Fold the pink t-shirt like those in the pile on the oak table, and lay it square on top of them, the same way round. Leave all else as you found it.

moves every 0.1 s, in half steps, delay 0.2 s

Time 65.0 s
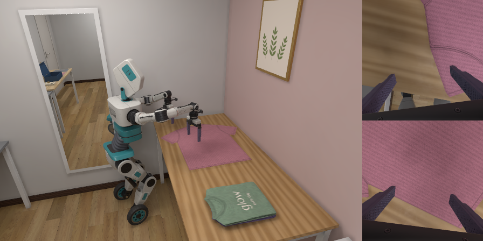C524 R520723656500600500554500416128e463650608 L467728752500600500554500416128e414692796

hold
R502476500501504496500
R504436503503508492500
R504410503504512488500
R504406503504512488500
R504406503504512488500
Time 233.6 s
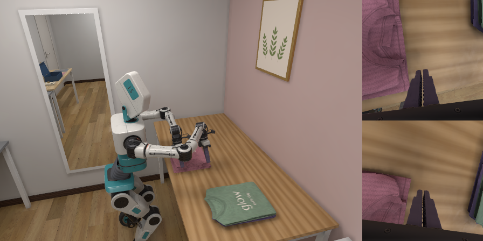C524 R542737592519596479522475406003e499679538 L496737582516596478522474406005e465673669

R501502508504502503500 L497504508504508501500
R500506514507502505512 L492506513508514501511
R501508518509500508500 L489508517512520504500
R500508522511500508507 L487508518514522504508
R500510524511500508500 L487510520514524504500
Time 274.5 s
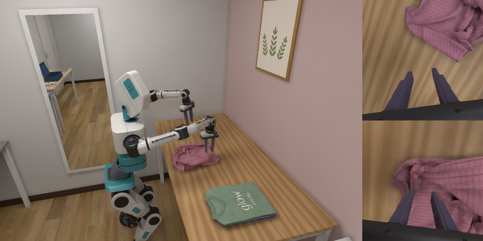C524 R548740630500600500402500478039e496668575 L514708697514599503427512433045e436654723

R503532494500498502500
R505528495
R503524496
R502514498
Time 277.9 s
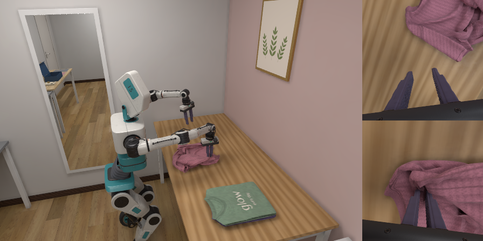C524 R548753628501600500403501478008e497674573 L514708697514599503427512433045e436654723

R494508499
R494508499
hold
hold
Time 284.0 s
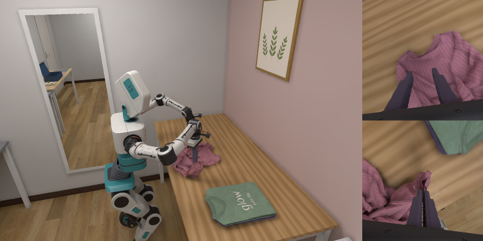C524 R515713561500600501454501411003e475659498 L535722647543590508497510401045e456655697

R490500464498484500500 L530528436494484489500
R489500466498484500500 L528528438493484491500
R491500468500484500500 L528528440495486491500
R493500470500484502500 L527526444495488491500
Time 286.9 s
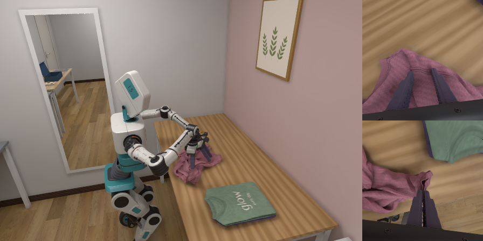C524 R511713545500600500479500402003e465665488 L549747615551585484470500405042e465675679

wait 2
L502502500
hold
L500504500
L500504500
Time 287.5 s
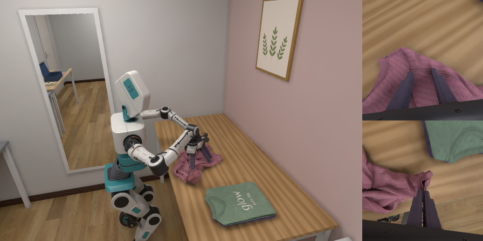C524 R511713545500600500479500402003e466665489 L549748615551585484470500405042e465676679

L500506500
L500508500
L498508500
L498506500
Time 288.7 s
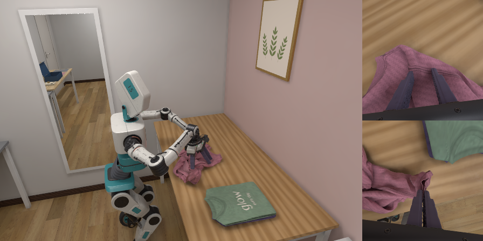C524 R511713545500600500479500402003e466665489 L549752615551585484470500405042e465678679

L500506500
hold
hold
hold
L500506502500500500493
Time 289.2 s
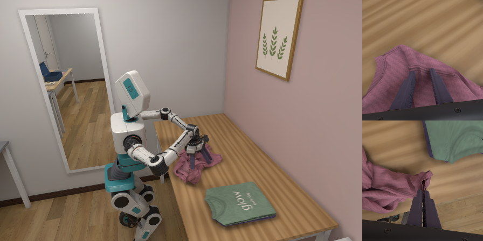C524 R511713545500600500479500402003e466665488 L549752615551585484470500405034e465678679

hold
hold
hold
L500506502502500502493
hold
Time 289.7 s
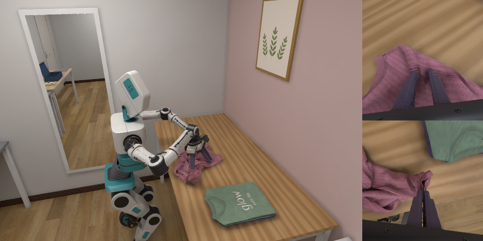C524 R511713545500600500479500402003e465665488 L549752615551584484470500405027e465678679

hold
hold
L500506500500500500493
hold
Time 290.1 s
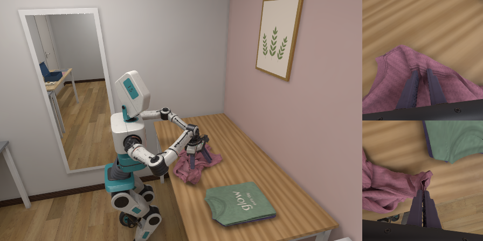C524 R511713545500600500479500402003e466665488 L549752615551585484470500405021e465678679

hold
hold
L500506500500500502494
hold
hold
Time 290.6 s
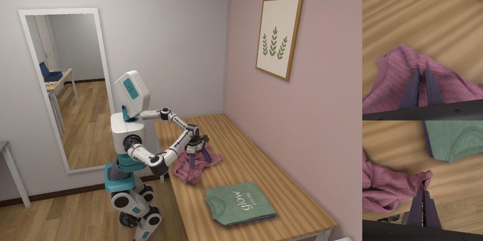C524 R511713545500600500479500402003e466665489 L549752615551584484470500405007e465678679

hold
L498504502502500500495
hold
L500506500
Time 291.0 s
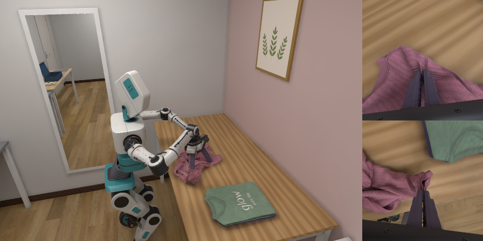C524 R511713545500600500479500402003e466665489 L549752615551585484470500405004e465678679

hold
hold
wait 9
L497496504
L493484507
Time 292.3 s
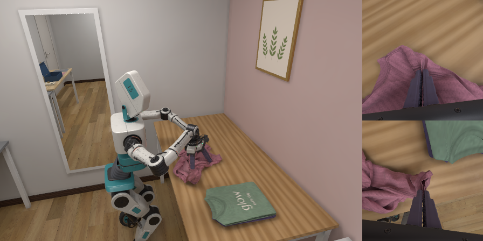C524 R511713545500600500479500402003e466665489 L549752615551585485470500404004e465678679

L492472509
L492466509
L491462509
L490460511
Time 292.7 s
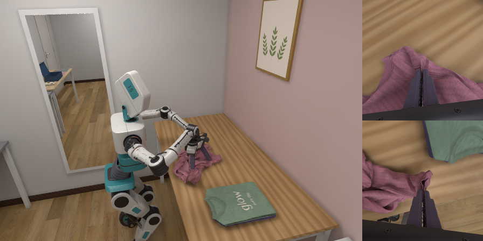C524 R511713545500600500479500402003e466665489 L548747617551585485470501405004e464675682

L490460513
L490458513
L490462511e494472513
L492464509498500502500
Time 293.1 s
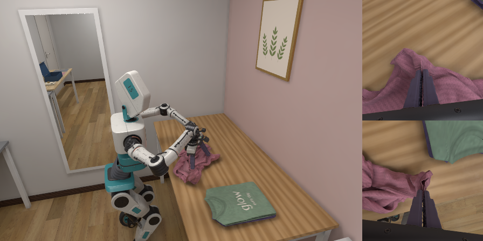C524 R511713545500600500479500402003e466665489 L546738620551585485470500405004e463670686

L492470509
L493476507
L495486503
hold
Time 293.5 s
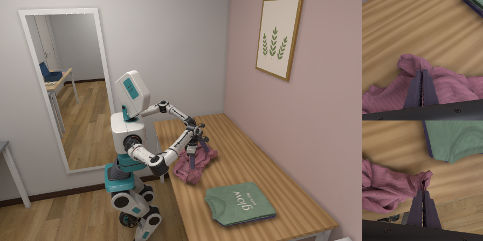C524 R511713545500600500479500402003e465665488 L544731621550585484470499405004e461665689

hold
hold
hold
R500490502501498496500 L497488508502498498500
R501482504501496494500 L493474517504496499500
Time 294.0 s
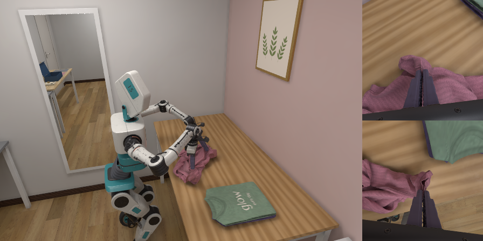C524 R511713545500600500479500402003e465665488 L544730622550585484470499404004e461665689

R501478506501494492500 L490466523504494499500
R503476509501494492500 L488466522502492498500
R505474509501494492500 L488462524503492496500
R505472509501494492500 L488460526505492497500e486468514
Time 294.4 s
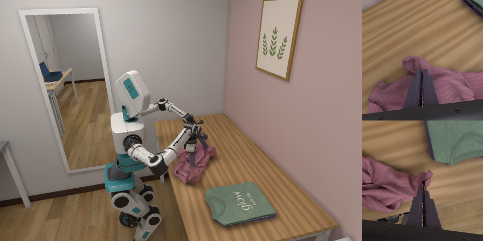C524 R511709546506600501482502402003e465664488 L542724626552584488475502403004e459661692

R505470509502494490500e496486501 L487458530505492497500e484464514
R505468509502494490500 L485456530504492499500
R504466511502492490500 L485454532504490499500
R504466513500492490500 L484452534505490497500
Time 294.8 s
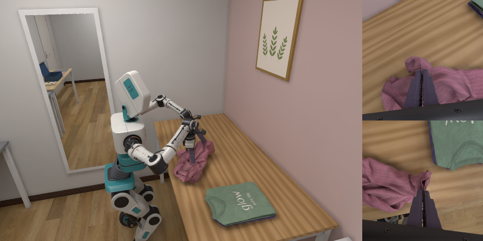C524 R512702548512599502487504401003e464662489 L539715632555583494480506402004e456654695

R506464513500492488500 L482448536507490497500
R506460513502492488500 L482446540507490497500
R506458513502492488500 L482446540505490497500
R508456515502492488500 L479444541505488497500e473464516
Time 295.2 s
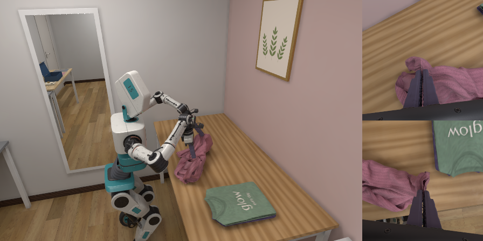C524 R514694551520598504493505400003e465659490 L535703640557582501488510401004e452648699

R509454518502492488500 L477440545507488495500e471460514
R509452518502492486500 L477440545507488495500e469466515
R509450518500492486500 L476438547505488495500e469470517
R509448520501492484500 L474436547503488494500e466472521
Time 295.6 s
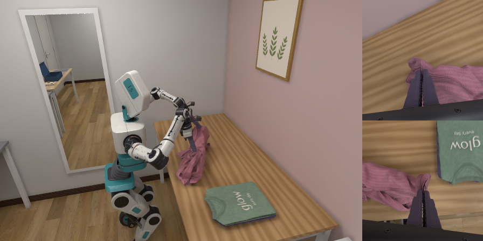C524 R515684555529595507499507400003e466656491 L530691649560580509497514401004e445640703

R513446522501492482500 L472432550499490494500e459476530
R516444525501492480500 L469432554495490491500
R518440529500494478500 L469432556493490491500
R519438531500494478500 L468430560493490491500
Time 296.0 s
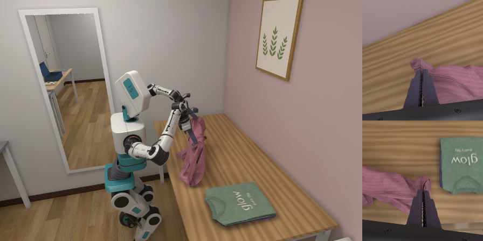C524 R518673559541591509506507400003e467651494 L524676660563576513505513401004e436635710

R523436532500494478500e503466521 L466428561494490489500
R523436532501494478500e501466520 L464428561494490489500
R521434532500494478500e502468523 L464428561493490491500
R521434534500492478500 L464428561493490491500
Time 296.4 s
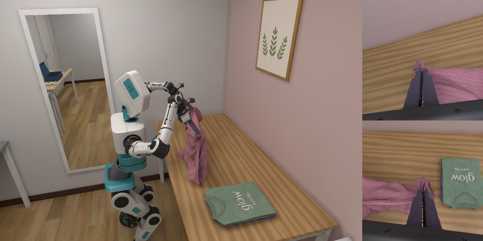C524 R523659566555583511511506401003e468644499 L516661673568572514513507401004e424634719

R521434532500492478500 L466428561494490489500
R520434529501494478500 L466430559494490489500e452496521
R516432525501494478500 L469430554494490489500e457494513
R513434520500494478500 L472430550494490489500e466494511
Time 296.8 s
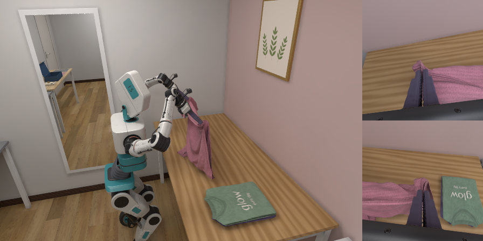C524 R527644573566573514517503402003e469638504 L509645686573567515520500402004e414634725

R508436515499494480500 L475434545494490489500e472494508
R504438513501494482500 L477436541496490489500e477494502
R501440508503496484500 L480438537496492489500e480494499
R499442506502500486500 L482438534496494489500e482492499
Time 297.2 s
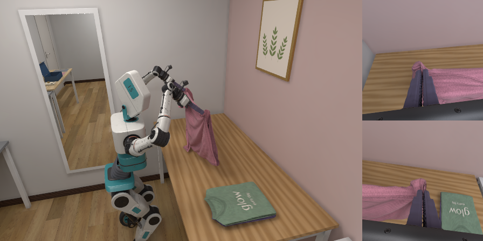C524 R529630577576563518522501402003e468634507 L503631696577562517526494404004e407633727

R497444504502500490500 L485440532498494489500
R497444504502500490500 L485442530498494489500
R498446502502502490500 L485446528498496489500
R496448501502502490500 L486448526498496489500
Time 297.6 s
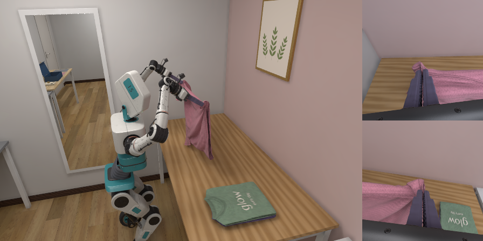C524 R529618579580556520523501403003e466630510 L499617703581556518529489405004e404631727

R496450499501502492500e486480512 L488450526497494491500
R496452497501502492500 L490452523497494491500
R497454495501502492500 L491454521497496491500
R495456495499502492500 L491456521497496491500
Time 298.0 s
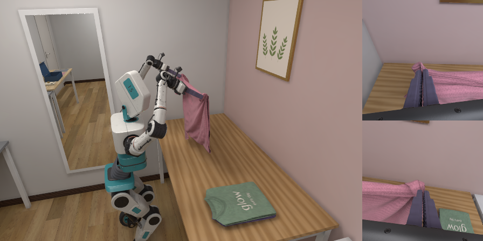C524 R528607580583551520523501403003e464625513 L497606708584551518530484406004e402629726

R495460493499502492500 L493458521499494492500e491488492
R493462491501502492500 L493462519499494492500e491488492
R494462489501504492500 L493464517499496492500e493490493
R494464487501504494500 L495466517499496494500
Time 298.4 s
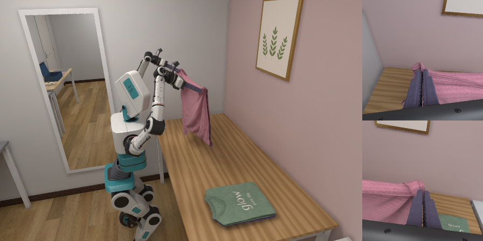C524 R526598580586546522524500403004e462622515 L495597711587546519531480407004e401627724

R496468487501504494500 L495468517499494494500
R496472487 L496472514499494494500
R498482488 L496484510
R502494490498504498500 L498496510
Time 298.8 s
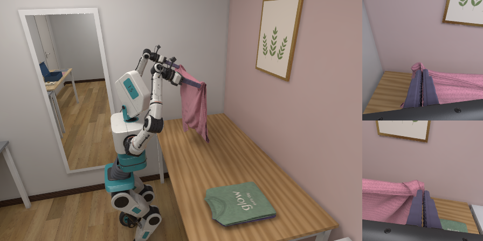C524 R524590579588543522524501403004e461620517 L494590713588543519531477408004e401625722

L500500510
hold
hold
hold
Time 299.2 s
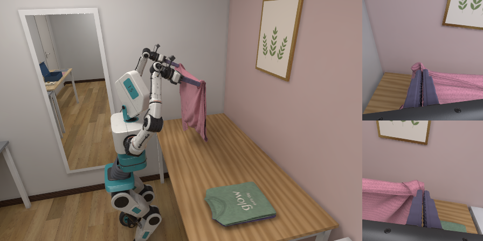C524 R524589579588542522525500403004e460620517 L494589713589542519531477408004e401625722

hold
hold
hold
hold
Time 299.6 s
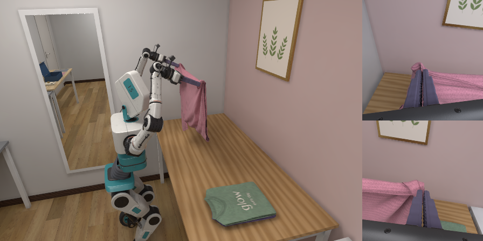C524 R524589579588542523525500403004e460620517 L494589713589542519531477408004e401625722

hold
hold
hold
hold
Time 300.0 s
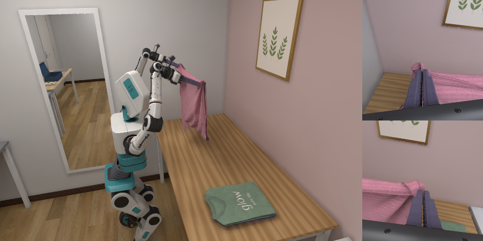C524 R524589579588542523525500403004e460620517 L494589713589542519531477408004e401625722

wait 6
R503502492500506500500 L501500504
R503500496500508500500 L502498500500496500500
R504498499500510502500 L502496498
R504498499 L502496500
R503500496498506500500 L502498502502496500500
hold
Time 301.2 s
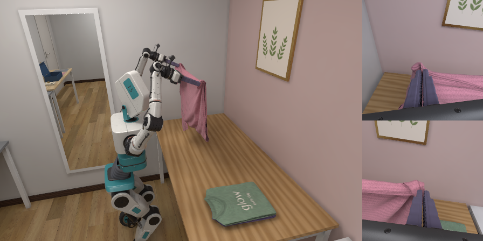C524 R524589580588543520522501402004e460619520 L494589712589542519531476408004e402624721

hold
hold
hold
hold
B497500500
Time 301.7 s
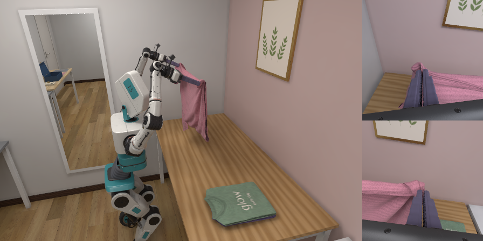C524 R524589580589542519521500402004e460618520 L494588711588542520532477408004e402624721

B489500498
B476500496
B462500494
B451500492
B444501491
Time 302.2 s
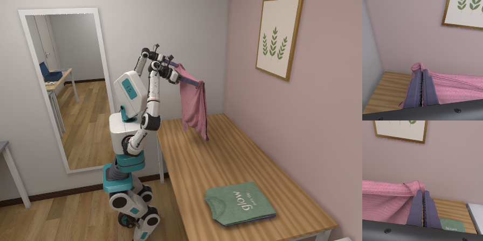C524 R518589577589543518520500402004e450618516 L489589709588542519531477408004e394624718

B440501491
B438501490
B440500490
B445500491
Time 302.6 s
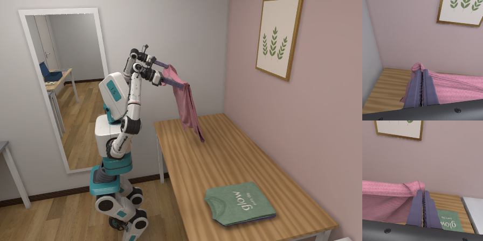C524 R492589567589542516518500402004e423618508 L467588699589542517529477407004e372624711

R505502493 B453500493
B463500494
B476500496
B489500498
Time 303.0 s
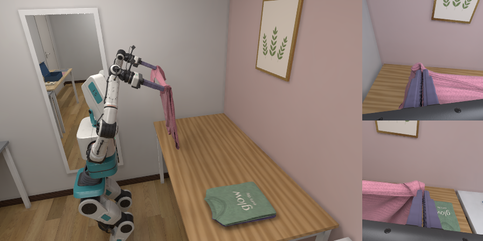C524 R469588558590542514515500401004e400618501 L447588691590542515526477406004e354624705

hold
hold
hold
hold
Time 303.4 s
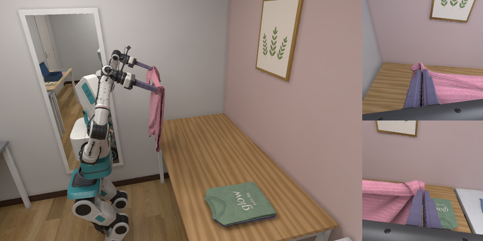C524 R465589556590542513515500401004e397618500 L444588689590542514526477406004e352624705

hold
hold
R500500500500500500500 L500500500
hold
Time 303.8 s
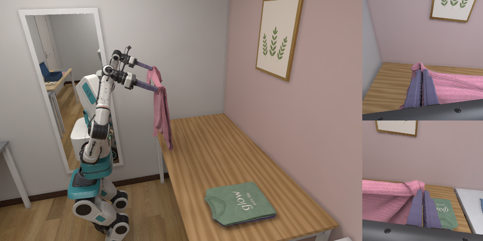C524 R465588556590542513515500401004e397618500 L444588689590542514526477406004e352624705

hold
L501502504500500500500
hold
R502518498500502502500 L497518508
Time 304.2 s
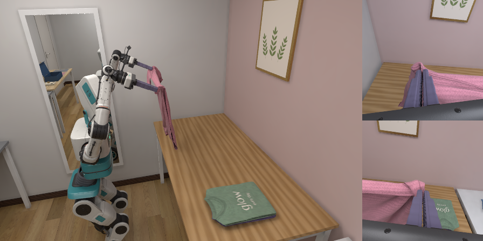C524 R464588557589542515516500401004e397618500 L444588689590542514526477406004e352623704

R504540501 L492538509499496504500
R505556505497500504500 L492556513499496506500
R507564507497500508500 L490566513501496506500
R505572509498500510500 L488574514501496508500
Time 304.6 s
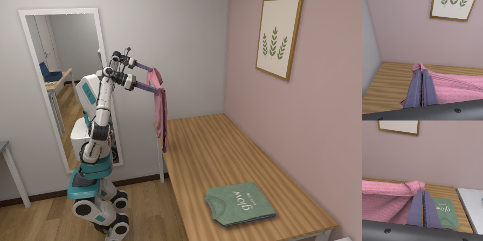C524 R464594558589543515516500401004e399621497 L442593689589543514526476406004e351627709

R505580509499500508500e510526475 L488580514498496510500e481534531
R507588507499498508500e508528473 L488586512498496510500e477538531
R505592507498498510500 L488590512498496510500e479542531
R505598509498498512500 L488596512498496510500e481544531
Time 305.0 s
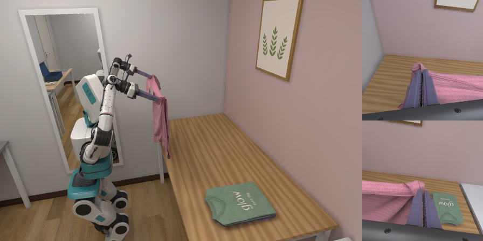C524 R465609561587547516518500402004e401627492 L440609692587548516529477407004e347636716

R505600509496498512500 L490602513498494512500e481544529
R503604505496498510500 L490604511498494512500e482544525
R504608503498498510500 L493606507498496512500e482544521
R504608501498500512500 L495608505498496512500
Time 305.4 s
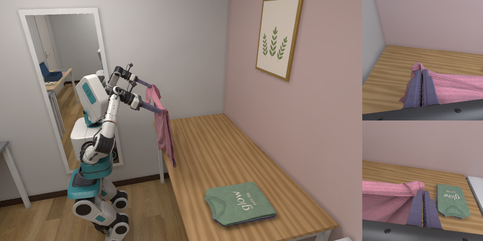C524 R466629563583553518522500402004e404634487 L438630694583553517533478408004e342645722

R504608501496502512500 L497608506498498512500
R504608501496502512500 L497608506498498512500
R502606500496502510500 L497606506498498512500
R502604498496502510500e508528489 L497602504498500510500
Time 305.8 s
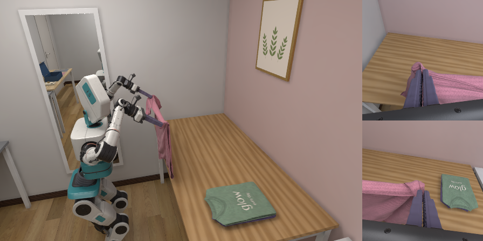C524 R467652565578559518523500403003e407643483 L437652694579559517536479409004e339655726

R502600498496502510500e506524489 L497600504498500510500
R500594498498502510500 L499596504498498510500
R499590496498502510500 L499590504498498510500
R499584496497502508500 L499582504501500508500
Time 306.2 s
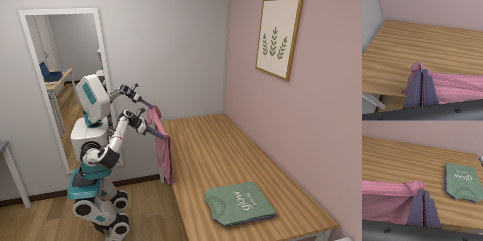C524 R467673566574565518523500403003e409649481 L437673695574565516537480409004e336663728

R499578496497502508500 L499576504501500508500
R499570496497502508500 L501568504499498506500
R499562494497502506500e504514499 L501560504499498506500
R499542494497502504500 L499542504
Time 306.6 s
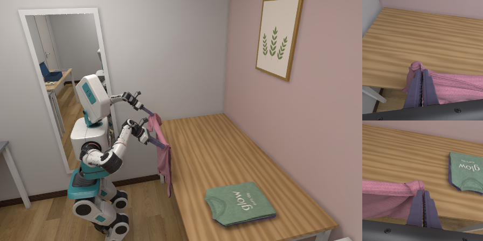C524 R467690566571569517523501403003e411654480 L437690695571569516539481410004e334668729

R499518496 L498518502
hold
L498502502
hold
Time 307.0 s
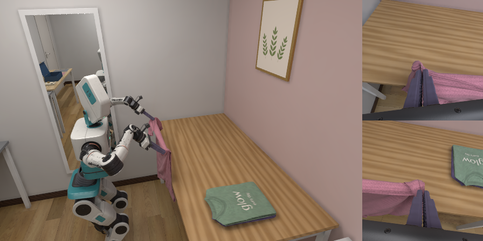C524 R467697566569570517523500403003e412655480 L438697696569570515539481410004e333669729

hold
hold
hold
hold
